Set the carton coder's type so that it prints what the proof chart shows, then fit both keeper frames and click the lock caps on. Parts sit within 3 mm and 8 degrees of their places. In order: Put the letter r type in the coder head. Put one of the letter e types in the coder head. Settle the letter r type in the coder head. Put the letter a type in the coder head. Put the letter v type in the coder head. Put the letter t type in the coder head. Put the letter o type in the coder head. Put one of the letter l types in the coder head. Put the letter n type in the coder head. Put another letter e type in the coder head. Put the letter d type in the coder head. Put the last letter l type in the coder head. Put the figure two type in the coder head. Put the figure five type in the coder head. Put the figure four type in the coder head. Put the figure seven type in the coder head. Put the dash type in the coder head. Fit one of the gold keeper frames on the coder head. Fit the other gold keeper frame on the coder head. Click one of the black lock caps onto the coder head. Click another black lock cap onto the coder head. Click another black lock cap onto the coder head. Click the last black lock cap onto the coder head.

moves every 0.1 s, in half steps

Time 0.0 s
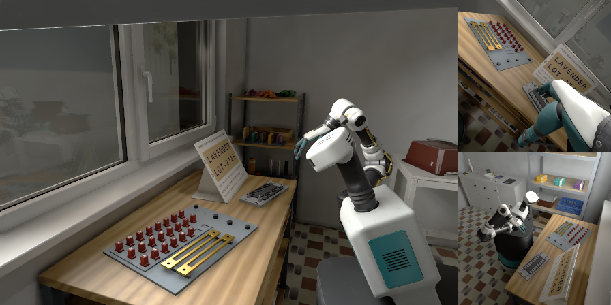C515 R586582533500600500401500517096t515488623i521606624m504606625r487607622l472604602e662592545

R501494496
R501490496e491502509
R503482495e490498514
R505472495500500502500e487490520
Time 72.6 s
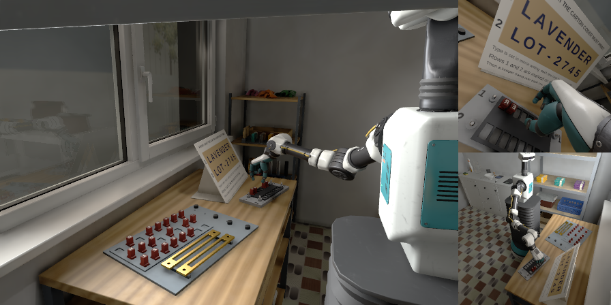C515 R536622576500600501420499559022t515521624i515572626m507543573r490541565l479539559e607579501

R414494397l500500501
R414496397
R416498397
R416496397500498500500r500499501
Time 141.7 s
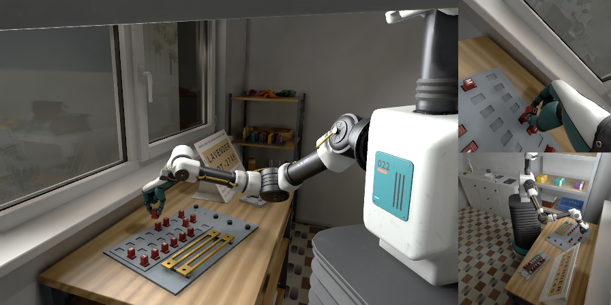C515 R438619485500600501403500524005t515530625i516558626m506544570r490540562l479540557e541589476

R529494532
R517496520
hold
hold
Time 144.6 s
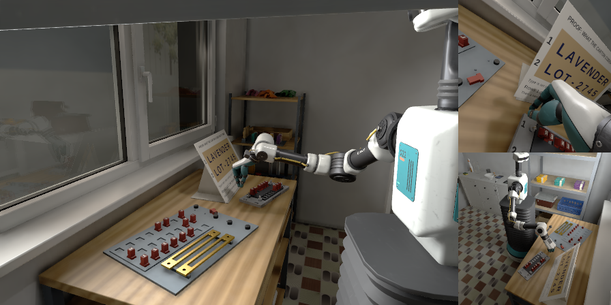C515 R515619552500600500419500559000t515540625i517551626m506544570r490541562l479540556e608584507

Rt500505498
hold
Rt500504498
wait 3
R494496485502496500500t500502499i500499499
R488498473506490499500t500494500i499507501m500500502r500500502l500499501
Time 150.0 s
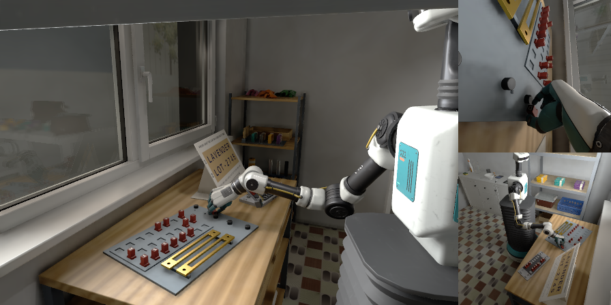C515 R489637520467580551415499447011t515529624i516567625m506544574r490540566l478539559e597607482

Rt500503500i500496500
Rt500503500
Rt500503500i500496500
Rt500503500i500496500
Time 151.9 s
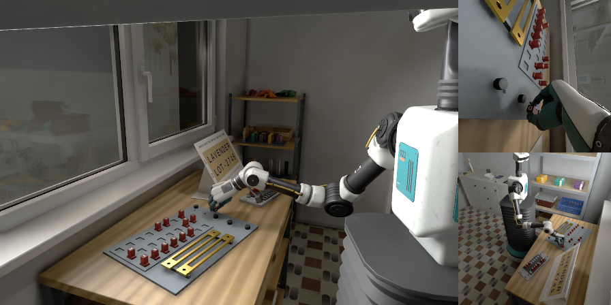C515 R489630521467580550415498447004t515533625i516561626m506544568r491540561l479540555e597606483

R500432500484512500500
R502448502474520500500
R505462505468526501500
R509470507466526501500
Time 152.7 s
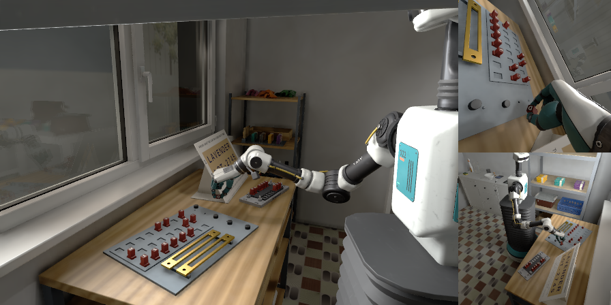C515 R492619523477595523404482479004t515533625i516561626m506544568r491540561l479540555e599598493

R522488513466526501500
R522490511466526501500
R522492513466526501500
R522494513466528501500
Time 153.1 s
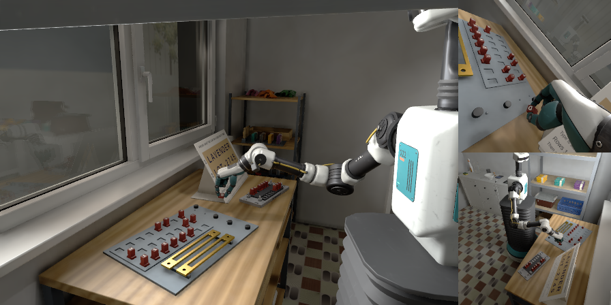C515 R496619524479598507402480497004t515533625i516561626m506544568r491540561l479540555e604593499

R522494515466528501500
R524496513466526501500
R524496513466526501500t501505499r499501499
R524500513466526501500
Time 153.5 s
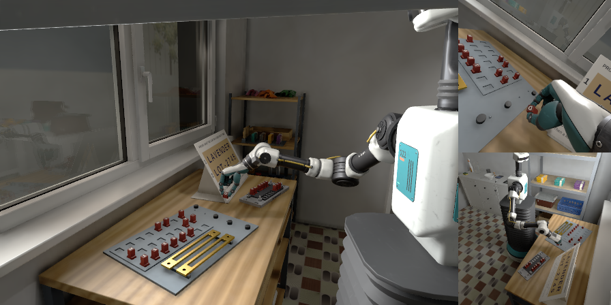C515 R500619527478597487404481521004t515533625i516561626m506544568r490541561l479540555e610587504

R522502513466526501500
R522504513466526501500
R522506513466526501500
R522508511466526501500
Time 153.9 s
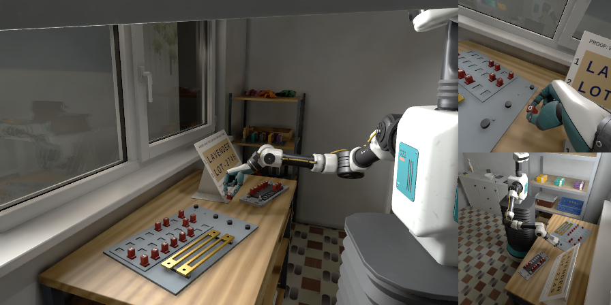C515 R504620529474592470409487540004t515534625i516561626m506544568r490541561l479540555e615581508

R520512509466526501500
R515516508468526501500
R513530506470524500500
R508544503474520500500
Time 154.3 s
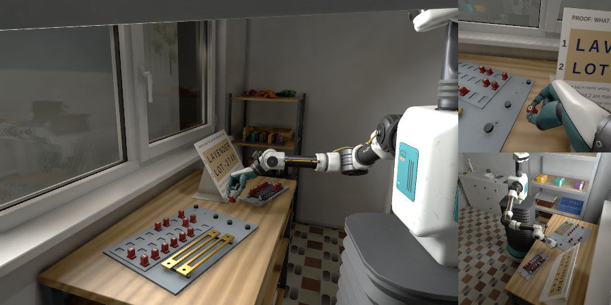C515 R506624530467584456417497556004t515534625i516561626m506544568r490541561l479540555e619579509

R506552499482512501500
R502548498
R502536498500502500500
R502524498
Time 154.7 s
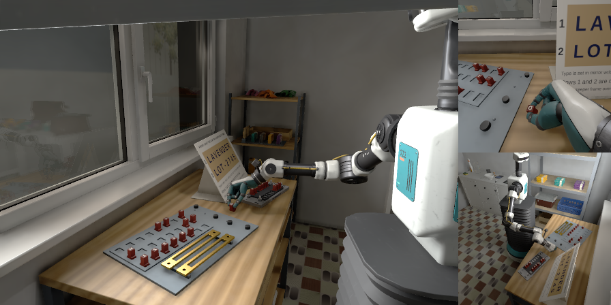C515 R507633530465581453420500560004t515534625i516561626m506544568r490541561l479540555e617585506

R502512498
R502508498
hold
hold
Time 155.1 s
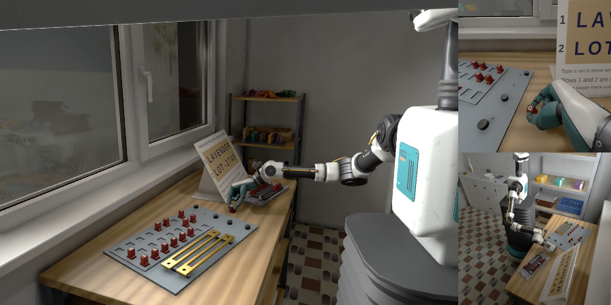C515 R507635530465581453420500560004t516533625i516561626m506544568r490541561l479540555e617587504

hold
Rt500502499i500498499
Rt499500500i500499500
Rt500498500i500502500
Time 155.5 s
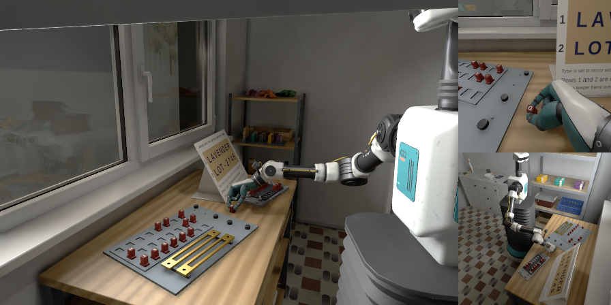C515 R507635530465581453420500560005t516532625i516561626m506544568r490541561l479540555e617587504

Rt500496500i500505500
Rt500490500i499511500m500500502r500500501l500500501
Ri499510500m500499503r500500502l500500502
Rt499494500i499506500m500499504
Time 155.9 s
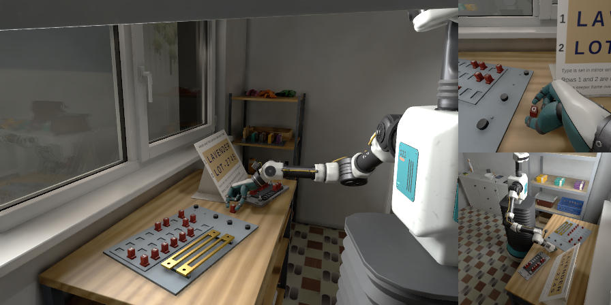C515 R507635530465581453420500560019t515523625i515571626m506543571r490541562l478540556e617587504

Ri500501500r500500502l500500502
Rm500500502r500500502
Rm500501502r500500502
R502494498r500500502l500500501
R502492500
R504488501
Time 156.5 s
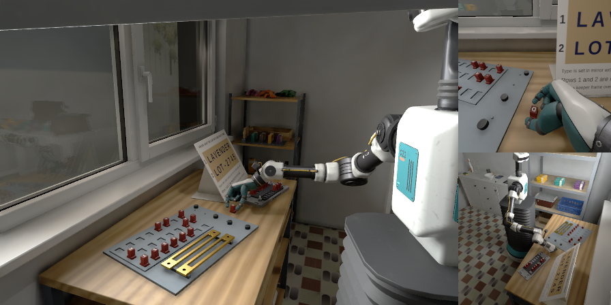C515 R507635530465581453420500560020t515523625i516571626m506544574r490541565l478540558e617587505

R507482505r500499501l501499501
R510476511
R512468514
R512470512
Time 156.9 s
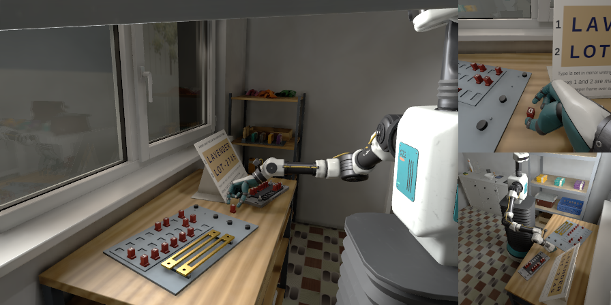C515 R508632532465581453420500560020t515523625i516571626m506544574r490540566l479539559e618583507

hold
R504492499
R502496498
hold
R502494498t500499500i499501500
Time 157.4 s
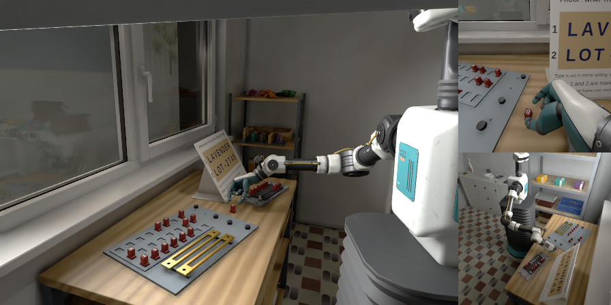C515 R509629533465581453420500560020t515523625i516571626m506544574r490540566l479539559e620580509

R502484498
R497472496
R480460489502500500500
R459458480506500497500
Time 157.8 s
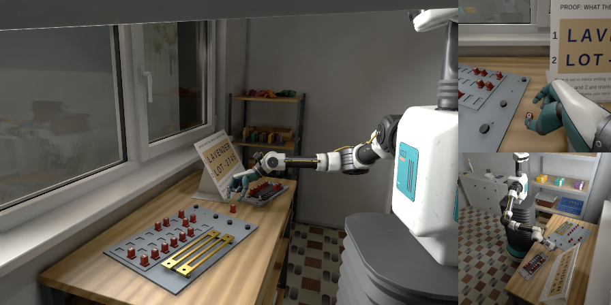C515 R507625533465581453420500560021t515522625i515572626m506544574r490540566l479539559e619578510

R433468467515498490500
R415480460524498482500
R404490453531498477500
R400492452533500477500
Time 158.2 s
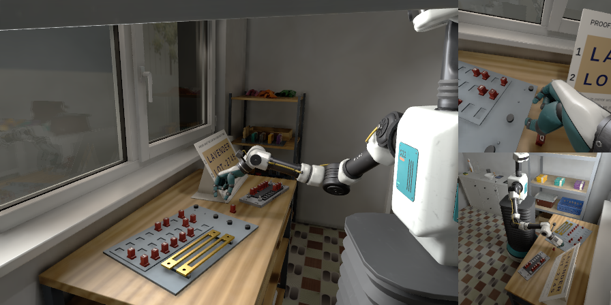C515 R492622527475591466419500559021t515522625i515572626m506544574r490540566l479539559e601592499

R402494452535500477500
R404494453535498477500
R406494453535498475500
R404496453533498475500
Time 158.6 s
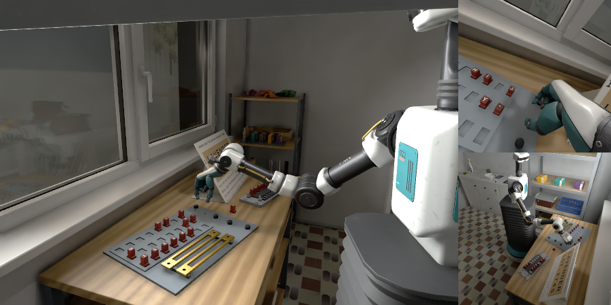C515 R474622519490598486419500558021t515522625i515572626m506544574r490540566l479539559e571596479

R404498453531498479500
R409500455526498484500
R426506464517498489500
R448512475
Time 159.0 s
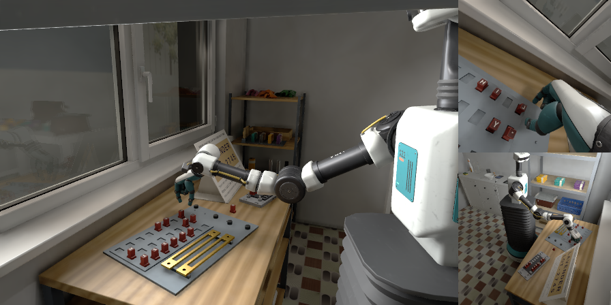C515 R458622513500600499418501557021t515522625i515572626m506544574r490540566l479539559e551585465

R474518488504500499500
R491520493
R500516498
R502510498
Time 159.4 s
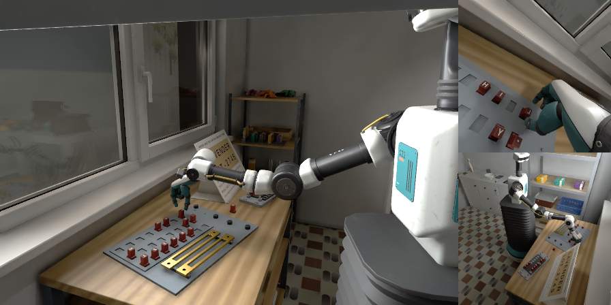C515 R456626512500600500418500557021t515522625i515572626m506544574r490540566l479539559e548582462

R502502498
hold
R504498497
hold
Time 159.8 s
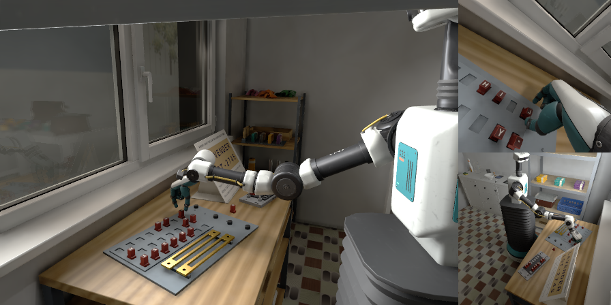C515 R455627512500600500418500557021t515522625i515572626m506544574r490540566l479539559e548582462

hold
R502514500
R502530500
R502536498
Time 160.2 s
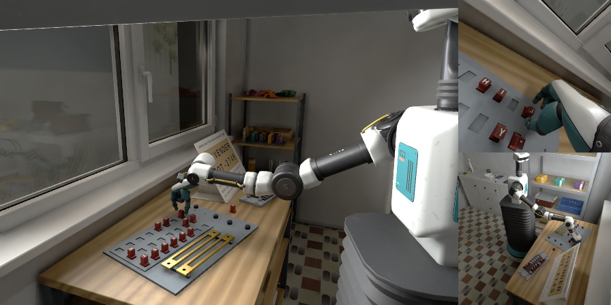C515 R455631512500600500418500557021t515522625i515572626m506544574r490540566l479539559e548582462

R502524498
R502510498
hold
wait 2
Rt500506500i500492500
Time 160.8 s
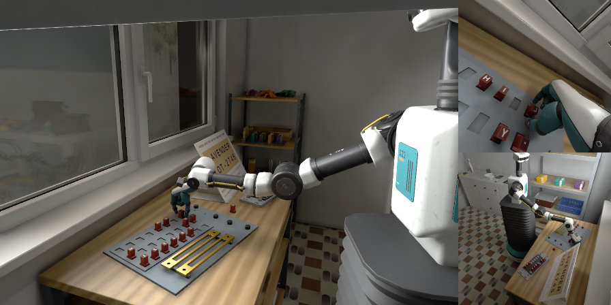C515 R455634512500600500418500557021t515522625i515572626m506544574r490540566l479539559e547581462

hold
Rt500506500i500492500
Rt500506499i501492499
Rt500505500i501492500
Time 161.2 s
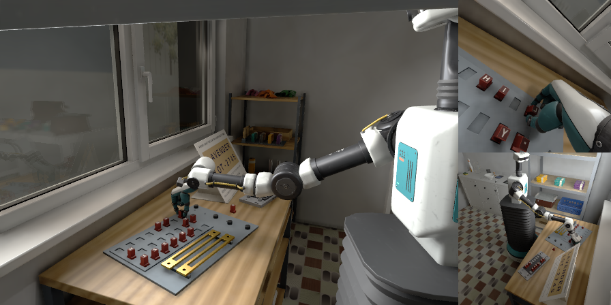C515 R455634512500600500418500557010t515528625i515563626m506544574r490540566l479539559e547581462

Rt500505500i501493500
Ri501494500
Rt501503499i501495498m500500499r500500499
Rm500500498r500501498l500500498
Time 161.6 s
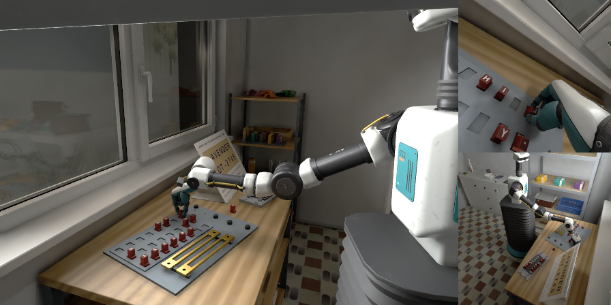C515 R455633512500600500418500557005t515530625i516558626m506544574r490540566l479539559e547581462

Ri500497498m500500497r500500497
R502490498t500503499m500500497r500500497l500500497
R502478498
R504456499
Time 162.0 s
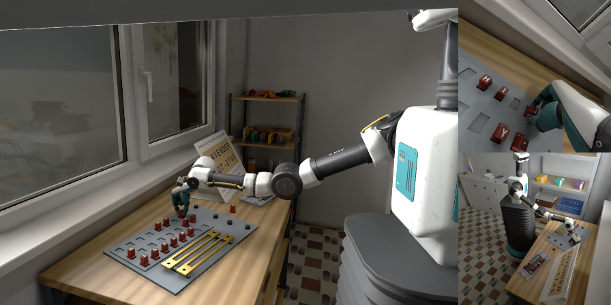C515 R455633512500600500418500557006t515530624i516558625m506544571r490540563l478539557e547581462

R510432503
R531426516
R564436537t500504499m500500499r500501499l501501499
R595460557
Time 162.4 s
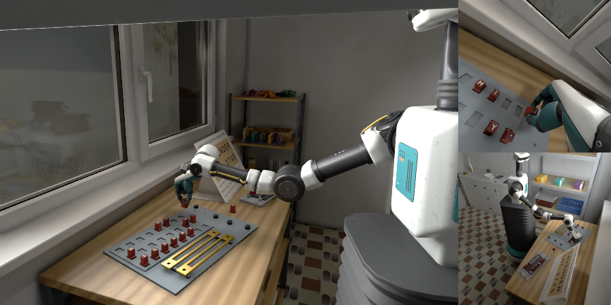C515 R460621515500600500418500558006t515530624i516558625m506544570r490540562l479539556e551585465

R609478567
R613490570500502500500
R614494572
R614494572
